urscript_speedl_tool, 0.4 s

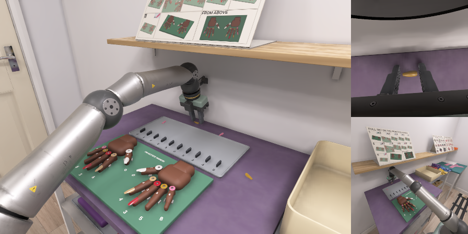R 85 400 833, 20 95 24, 76 0 -65, 32. Base. Camera 414, -1 42 91, 100 2 0

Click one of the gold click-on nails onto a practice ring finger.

speedl(in_tool([0.000, 0.000, 0.000, 0.00, 0.00, 0.00]), a=5)
rq_move(194)
set_base([0.000, 0.000, 0.000])
